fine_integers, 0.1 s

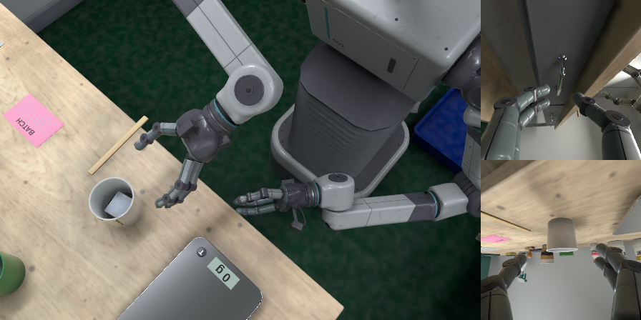R 711 -102 253, 80 -31 -52, 36 93 0, 106, tips 0 -62 146, 12 61 147, -12 61 147. L 604 10 41, 78 -61 13, -10 8 99, 34, tips 0 26 146, 12 -25 147, -12 -25 147. Camera 778 183 866, -28 -28 -92, -67 74 -2
71128,-10195,25292,3889,20883,-2179,10600,0,-6211,14582,1152,6099,14706,-1152,6099,14706,60416,1036,4072,13309,6501,7420,3382,0,2626,14582,1152,-2466,14673,-1151,-2466,14673

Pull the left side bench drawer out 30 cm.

71124,-10197,25314,3883,20876,-2185,10647,0,-6194,14599,1151,6135,14699,-1152,6135,14699,61118,361,4204,13310,6504,7427,3185,0,2426,14582,1151,-2366,14673,-1152,-2366,14673
